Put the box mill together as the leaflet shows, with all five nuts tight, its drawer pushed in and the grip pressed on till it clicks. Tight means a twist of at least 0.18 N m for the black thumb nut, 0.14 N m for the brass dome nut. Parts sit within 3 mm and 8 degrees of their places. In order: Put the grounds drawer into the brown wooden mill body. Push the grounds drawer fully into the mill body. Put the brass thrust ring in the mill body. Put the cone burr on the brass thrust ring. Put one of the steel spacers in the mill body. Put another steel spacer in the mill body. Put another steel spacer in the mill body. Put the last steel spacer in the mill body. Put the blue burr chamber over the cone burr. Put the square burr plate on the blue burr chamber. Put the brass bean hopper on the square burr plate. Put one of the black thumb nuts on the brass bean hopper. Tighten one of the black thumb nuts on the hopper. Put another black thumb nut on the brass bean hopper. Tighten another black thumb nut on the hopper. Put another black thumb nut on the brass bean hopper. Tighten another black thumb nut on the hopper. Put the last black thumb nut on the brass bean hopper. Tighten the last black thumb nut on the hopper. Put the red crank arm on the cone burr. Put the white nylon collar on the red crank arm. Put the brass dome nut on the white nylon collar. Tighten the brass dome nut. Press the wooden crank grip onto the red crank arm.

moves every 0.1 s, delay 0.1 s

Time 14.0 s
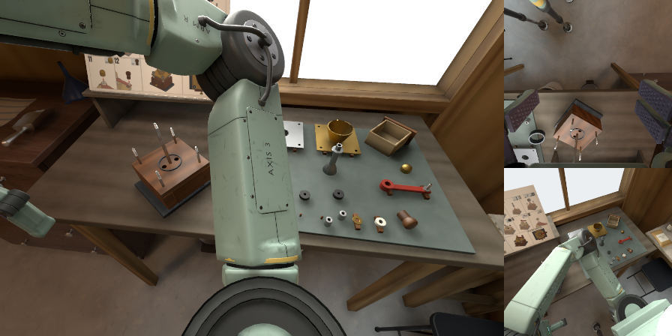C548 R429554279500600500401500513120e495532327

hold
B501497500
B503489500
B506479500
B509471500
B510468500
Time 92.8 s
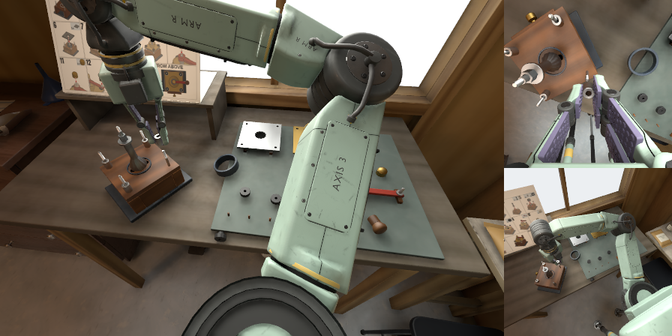C548 R447578343501600500595499532013e533539324

R500504500
hold
hold
R500503500
R500506500
R500508501
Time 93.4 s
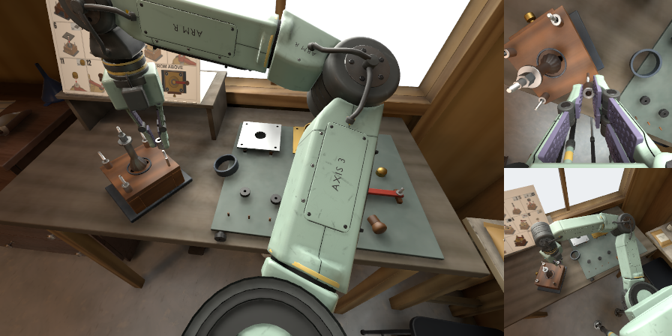C548 R447580343500600500595500532013e533540324

R500507501
R500507500
R500506500
R500504500
hold
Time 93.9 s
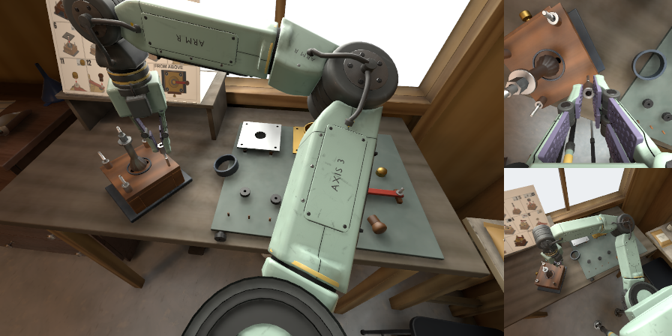C548 R447584343500600500595500532013e533541325

hold
hold
R500504500
R500508500
R500511500
R500511500
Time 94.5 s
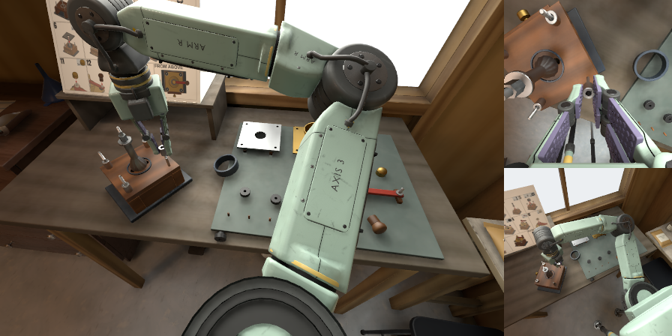C548 R447586343500600500595499532013e534542325

R500515500
R500519500
R500518500
R500512500500501501514
R500506500
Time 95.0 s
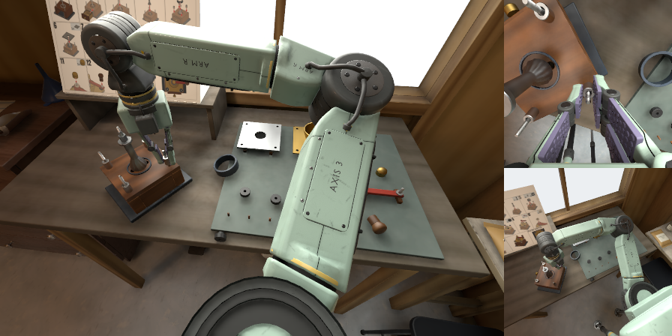C548 R447594343500600500595500532013e535546326

R500502500500500500500
hold
hold
hold
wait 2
R500491500
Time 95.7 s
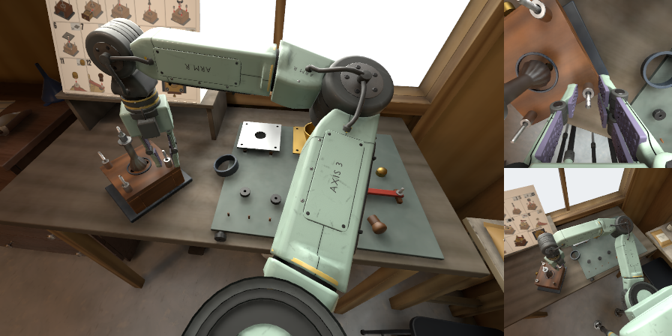C548 R447595343500600500595500531027e535546326

R500481500
R502468501500499499500
R507462504499498498540
R516469510498497496540
R525482516498495493540
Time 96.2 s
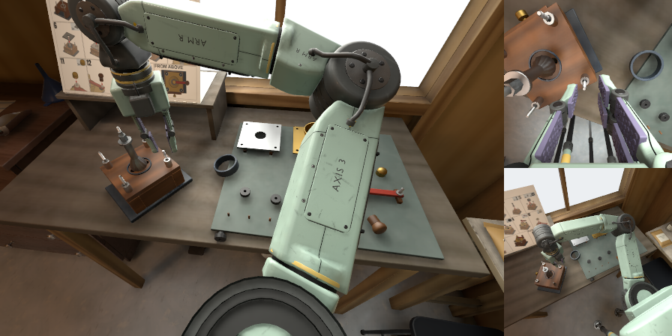C548 R450580345503600499594498534033e534540324

R535498521497492490540
R540509524497490488540
R539518522497491489536e507511502
R535524518498492490500
R527531512499494493500
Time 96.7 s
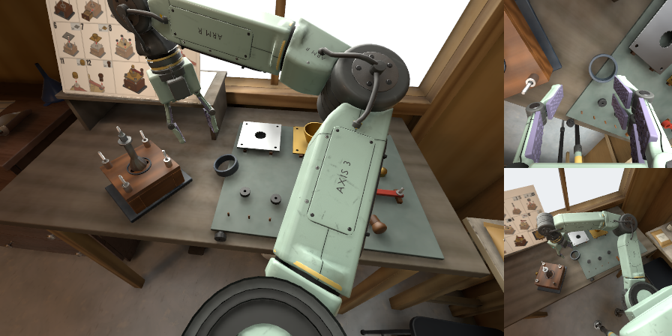C548 R471587357522597496585482549081e538543323

R522537507500496495500e513506496
R516541502e513502494
R513540499e513507496
R509532499e510511499
R505521499
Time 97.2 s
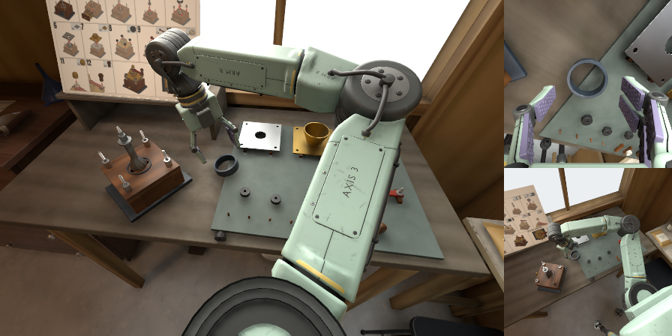C548 R477604357525597496584480551085e544547322

R502510499
R500503499
hold
hold
R501504500499501500500
R502509500
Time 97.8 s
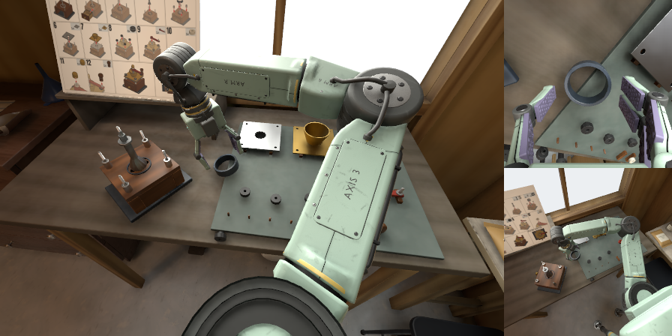C548 R478607357525597497584480551085e545548322

R503511500499501500500
R503510500
R502506500500501500500
R501502500
hold
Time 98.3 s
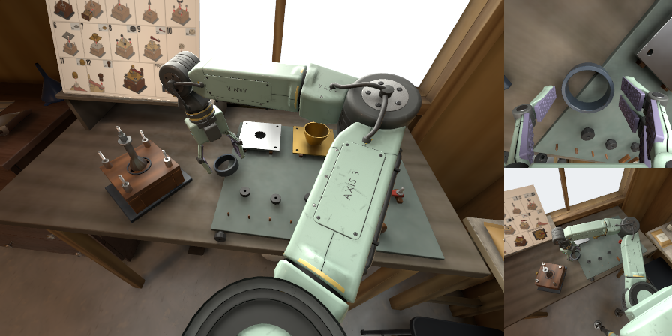C548 R479612357525597495585481549085e546550322

hold
R500500500500500500460
R500500500500500500460
R500500500500500500460
R500500500500500500460
R500500500500500500460
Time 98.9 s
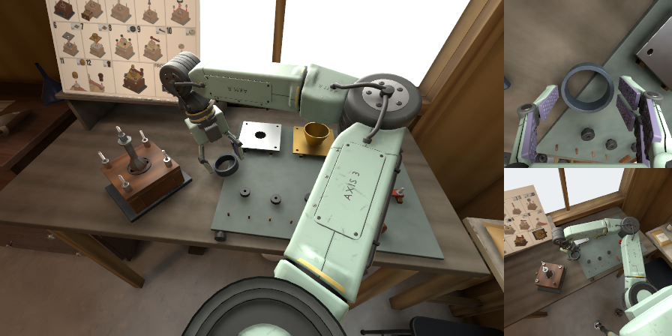C548 R479612357525597495585480549071e546550322

R500500500500500500460
R500500500500500500490
R500500500500500500490
R500500500500500500490
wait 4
R493480498500498502500
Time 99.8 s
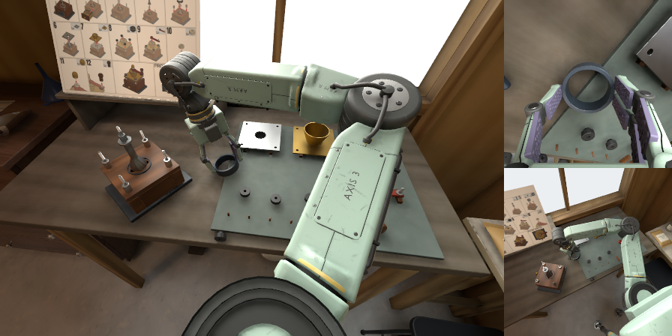C548 R479612357525597495585480549069e546550322

R485460496501497503500
R479450494501496504500
R477451493500495504500
R476451493500494505500
R475451492501494505500
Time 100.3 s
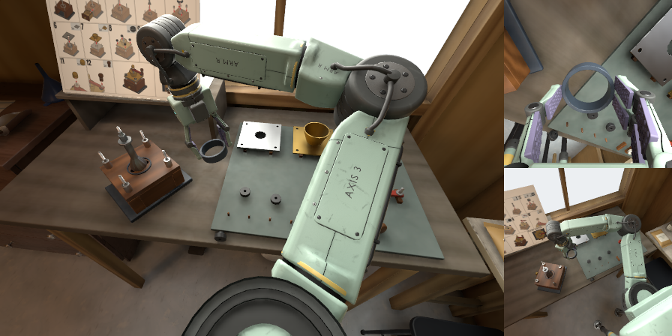C548 R469588354518598498582486556069e540540321

R476452492501494505500
R475453493500494505500
R473456492500494505500
R470461491500494505500
R465471490500494505500
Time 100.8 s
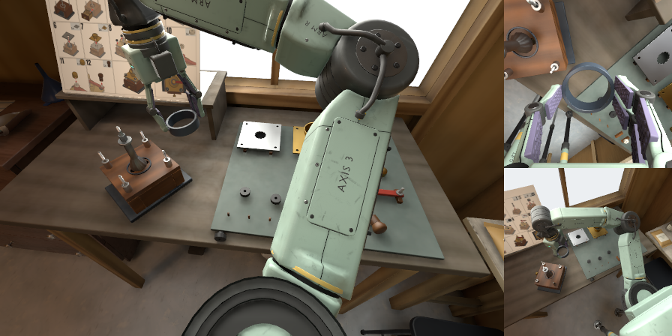C548 R455565350509600500576493564069e530531320

R459480488500494505500
R452490486500494505500
R452497486500494505500
R460506488500495504500
R473511492500497503500
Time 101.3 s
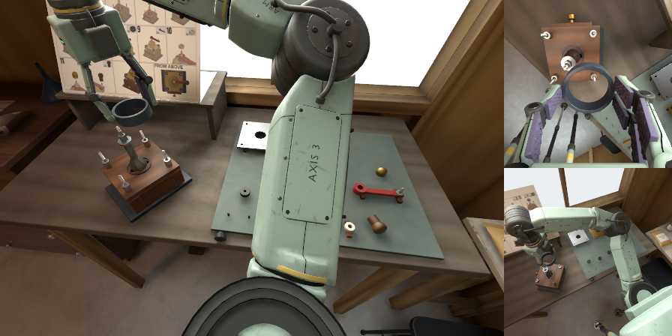C548 R433560343502600500569499572069e515529324

R487509496
hold
hold
hold
R500505501
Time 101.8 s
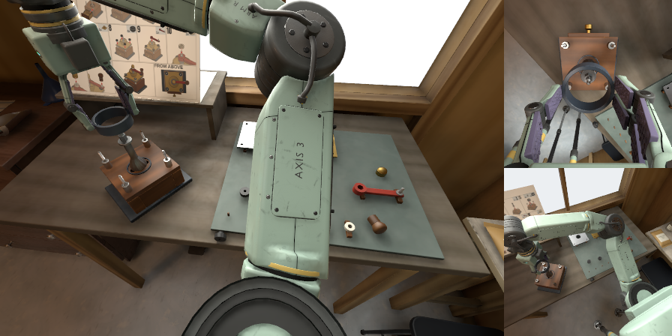C548 R429562342500600500569500573069e513530325

R500512501e502509505
R500521501
R500525500
R500527500
R501527500
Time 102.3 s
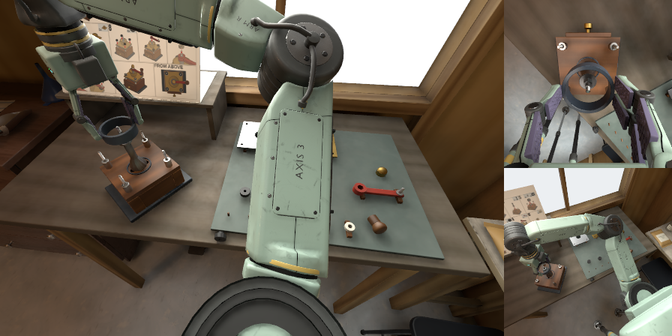C548 R429572342500600500569500573069e515535327

R500527500
R500527500
R500527500
R500527500
R500522500
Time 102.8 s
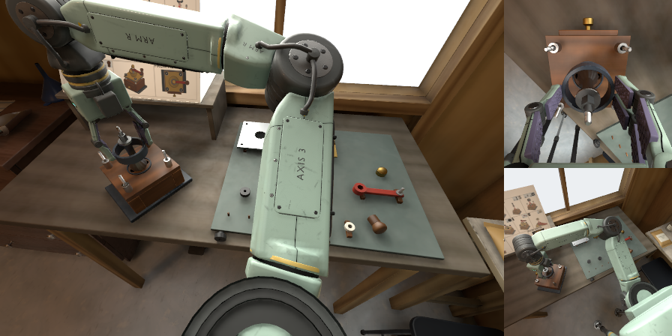C548 R429586343500600500569500573069e517542330

R500516500
R500508500
hold
hold
hold
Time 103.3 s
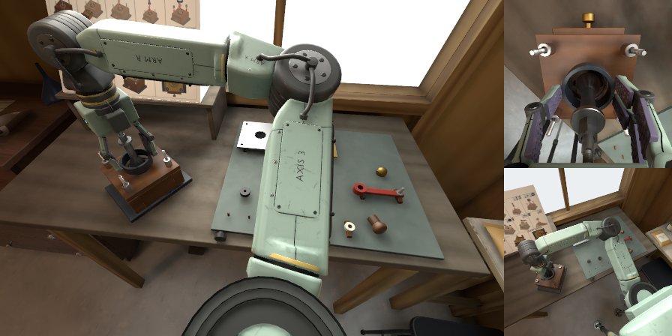C548 R429592343500600500569500573069e518544330

hold
R501501499
R501502499
R500503500
R500504500500500500513
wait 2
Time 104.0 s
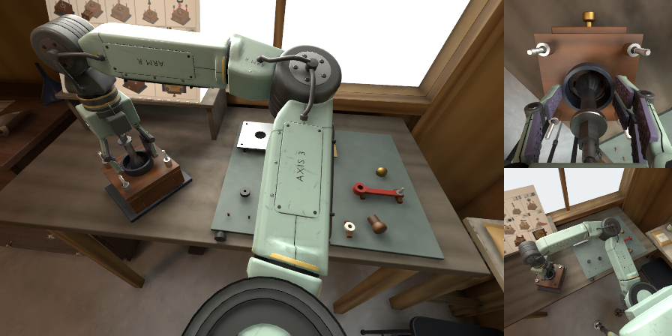C548 R429594342500600500568500573073e518544331

hold
hold
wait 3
R500493500
R500483500
R500467500
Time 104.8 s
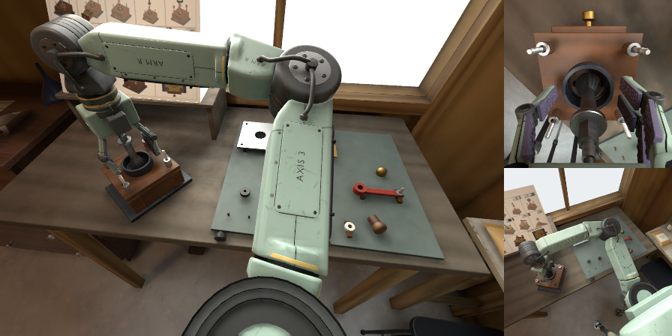C548 R429592342500600500568500573082e518543330

R500455500
R500448500
R500450500
R499460500
R499476500
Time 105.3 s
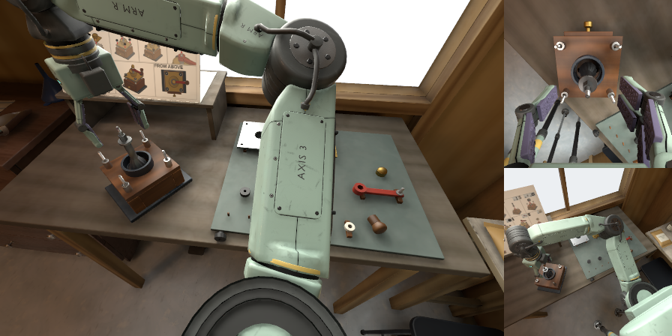C548 R429568342500600500569500573082e514532326

R500490500
R500497500
hold
hold
hold
B500504500
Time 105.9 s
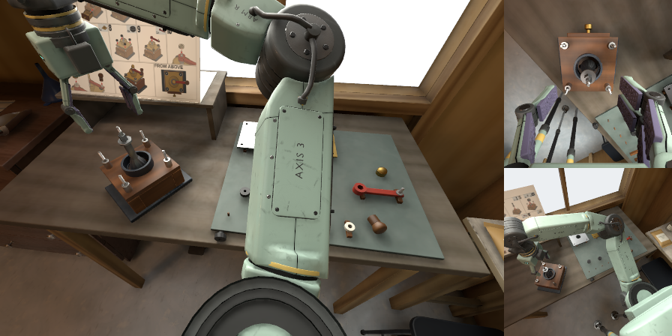C548 R429564342500600500568500573082e513531325

B499509500
B498516500
B498523500
B498529500
B498533500
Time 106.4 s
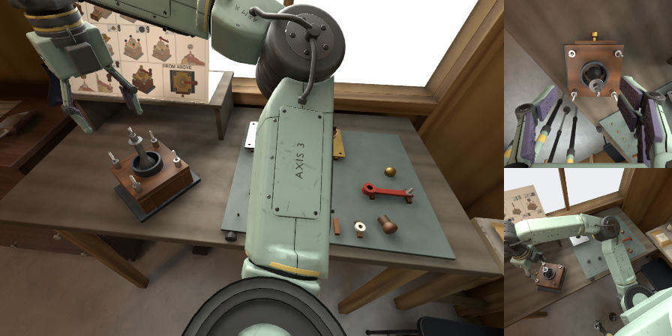C548 R429564342500600500568500573082e513531325

B497537500
B497539500
B496541500
B496542500
B497542499
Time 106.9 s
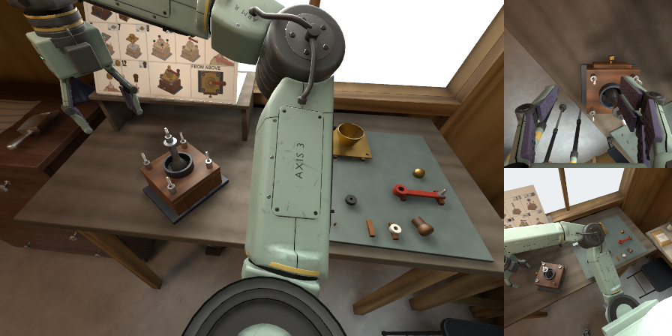C548 R429564342500600500568500573082e513531325

B497539500
B497537500
B497533500
B498529500
B498524500
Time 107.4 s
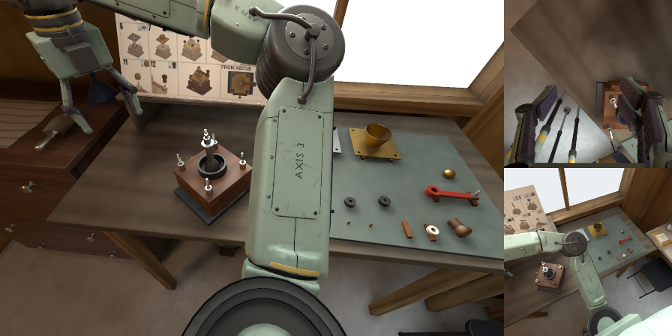C548 R429564342500600500568500573082e515531325

B499518500
B499511500
hold
hold
hold
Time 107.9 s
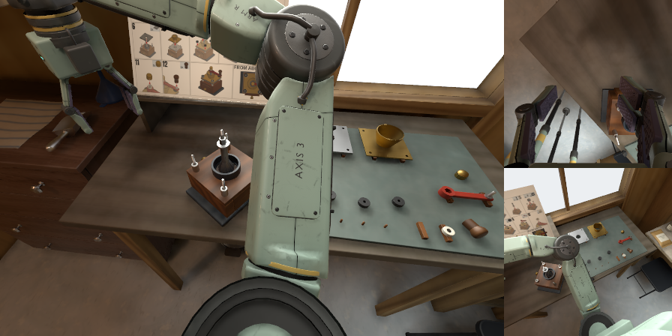C548 R429564342500600500568500573082e513531325

R506502502500501500481
R514504504500503500500
R529507509500506500500
R539510512500507500500
R547512515500509500500
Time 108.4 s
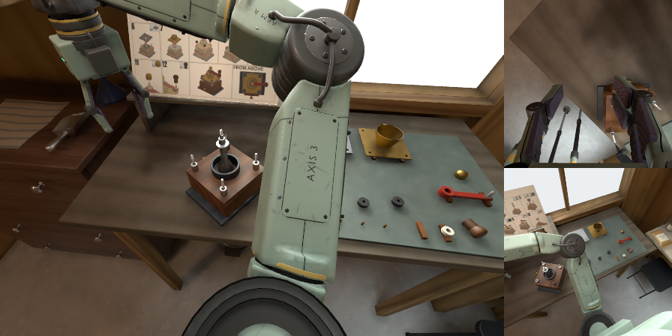C548 R440567346500600500574500568063e523533324

R550513515500510500500
R552514515500510500500
R551513515499510500500
R551513515499510499500
R551513515500510499500
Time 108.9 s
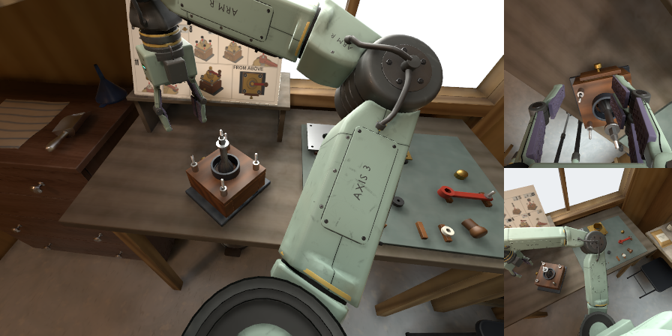C548 R467574354499600500585501553063e545538317

R550513515500509499500
R551513516500510500500
R551513516500510500500
R552514516500510499500e526514483
R550513515500510499500
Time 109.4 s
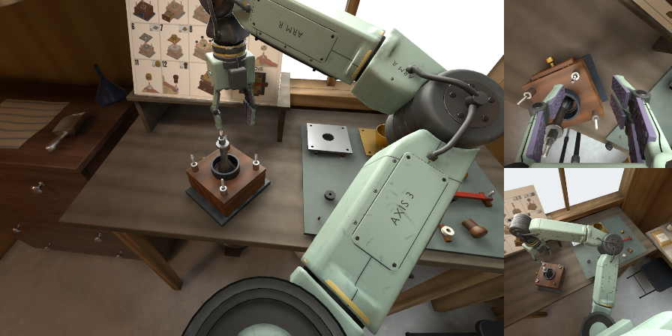C548 R493581362499600500593500537063e561545307

R550513515500510499500
R551513515500510500500
R552514515500510500500
R551514515500510499500
R552513516500510499500
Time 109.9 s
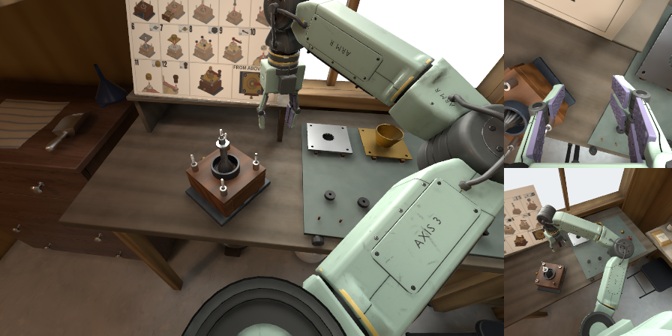C548 R520588370499600500598501520063e571550299

R551513516500510499500e510503487
R550513515501510500500e507496488
R550512515501510500500e506497489
R551512515501510499500e505504495
R552514516500510499500e503508499
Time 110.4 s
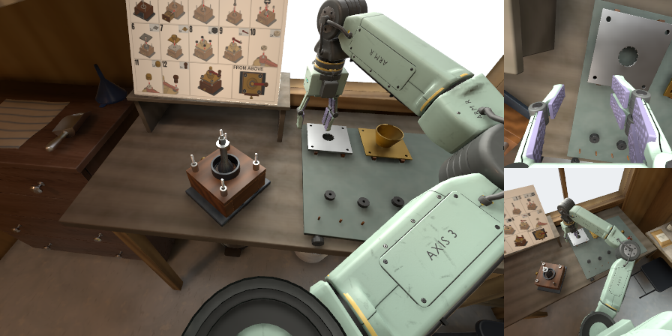C548 R550595379499600500600501500063e575552294

R550515516500509499500
R547515514500509499500
R541517513501508499500
R526521509501505500500
R513523505501503500500
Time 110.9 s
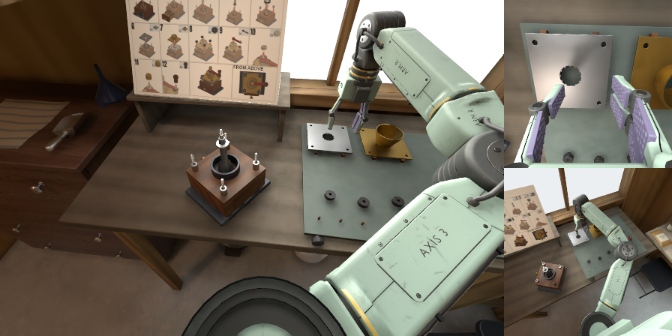C548 R569603384499600500599501487063e575557296

R503515502
hold
R499500500
hold
R500501500
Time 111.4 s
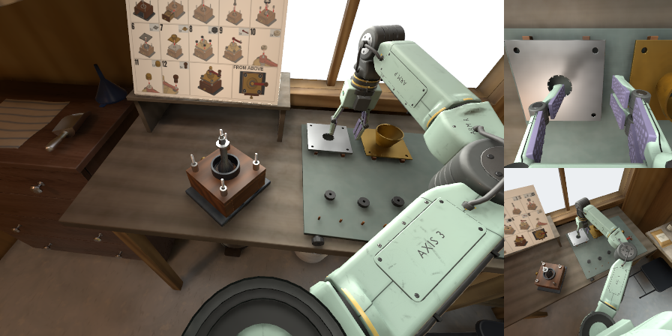C548 R570607385500600500599500486063e576559295

R500504500
R499507500
R499511500
R499513500
R500513499
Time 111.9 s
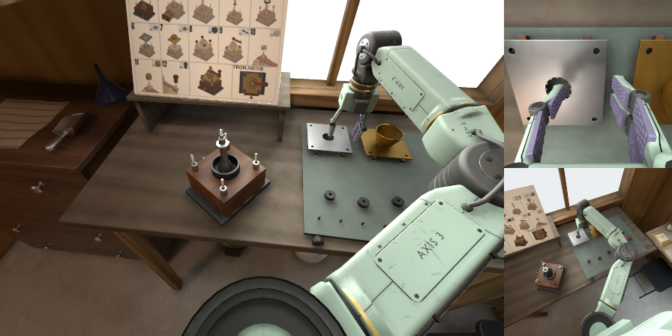C548 R570611385500600500599500486063e577560295

R500510499
R500506500
hold
hold
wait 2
R500499500500499500460
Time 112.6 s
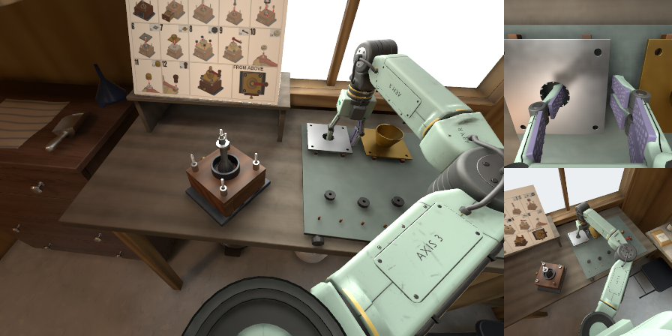C548 R570614385500600500599500486063e577562295

R500500500500499500460
R500500500500500500460
R500500500500501500460
R500500500500500500460
R500500500500500500460
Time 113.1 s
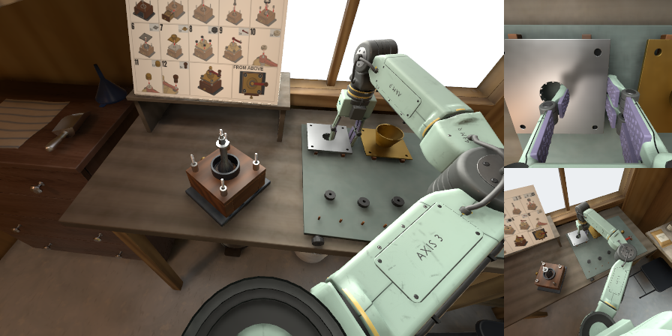C548 R570614385500600500599500487046e577562295

R500500500500500500490
R500500500500500500490
R500500500500500500490
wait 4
R501483499500501500500
R503467498500504500500
R510457495500513500500
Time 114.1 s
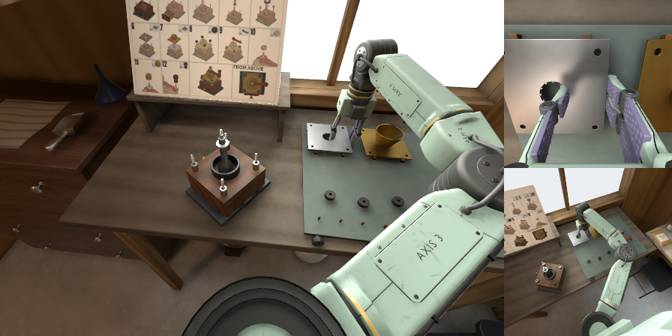C548 R570611384501600500599499486046e576559294

R519460492500522501500
R526466489501529501500
R529471488501532501500
R532477486501535501500
R533485486500535501500
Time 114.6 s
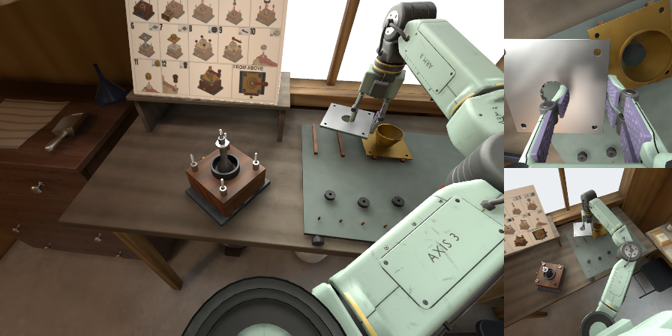C548 R582594380500600500582500442046e576550290

R533496486500534501500
R533504486501534500500
R534511485501535500500
R533514485501533500500
R521515491501521500500
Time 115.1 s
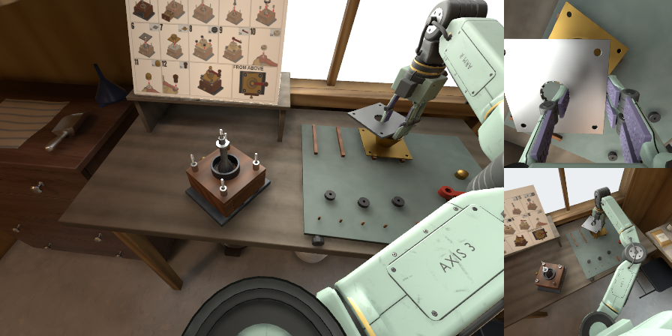C548 R600596372501600499531499405046e579551285

R510514495502510500500
R501510499
R500508499501500500516
R500503500
hold
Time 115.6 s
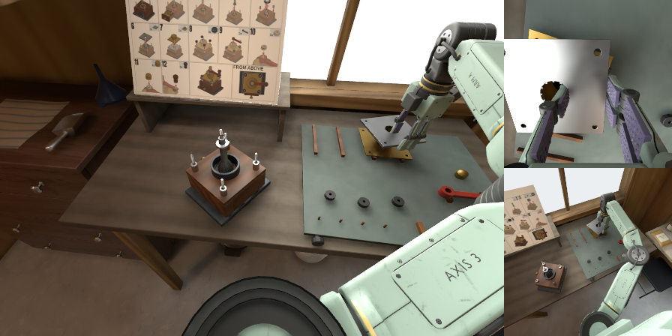C548 R604602370501600500517500401050e581554283

hold
hold
hold
hold
R500497500
R500492500
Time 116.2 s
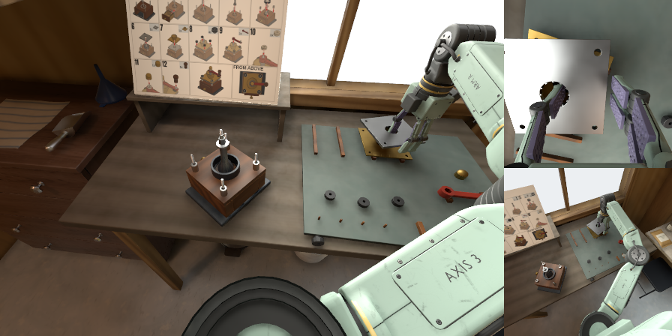C548 R604602370501600500517500401062e581554283

R499485500
R499481500
R500483500
R500488500
R500495500
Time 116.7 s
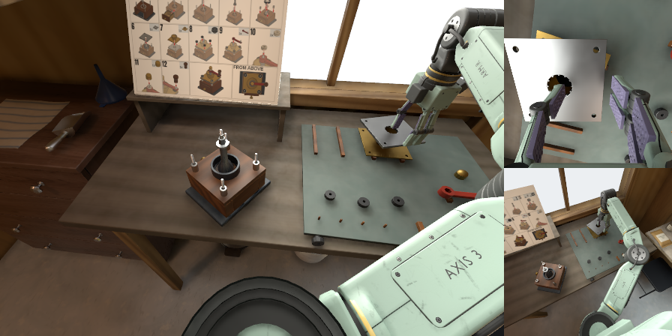C548 R604595370501600500517500401062e580550284

hold
hold
R502501498506498501490
R505501496512495503500
R509502491520492505500
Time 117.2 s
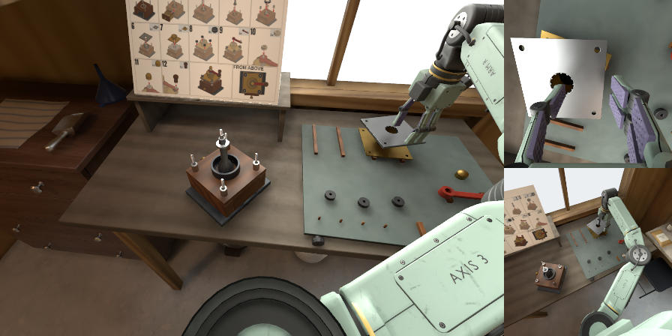C548 R605595369499600508520508402055e582551279

R510502490527490507500
R511502488530489510500e522543439
R511501488531488511500
R512502488531488512500
R512502487531489513500
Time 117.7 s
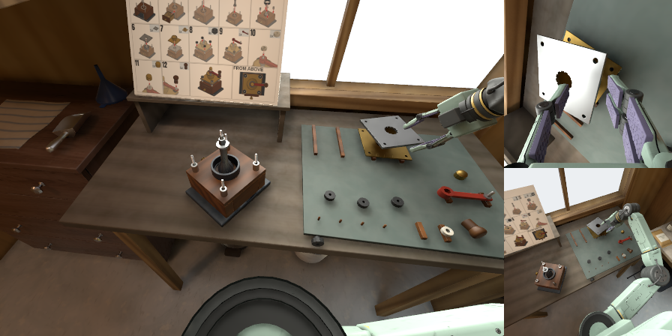C548 R610596364477581554532558425052e591573251

R512501487530489515500
R511501487529488516500
R511502487528488517500
R509502489526489517500
R504503495520491515500
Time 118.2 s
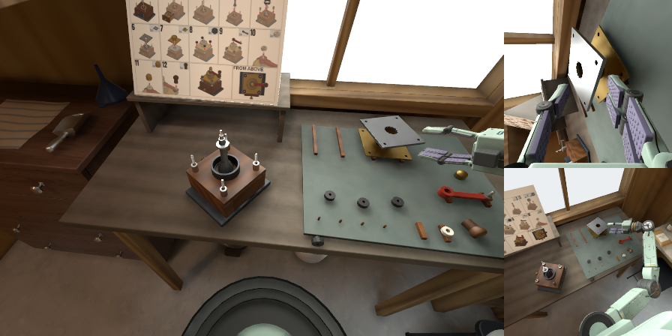C548 R616596357445531577518595475052e589600246

R498504503514493511500
R496502505
R498501502502499502500
R500499500
hold
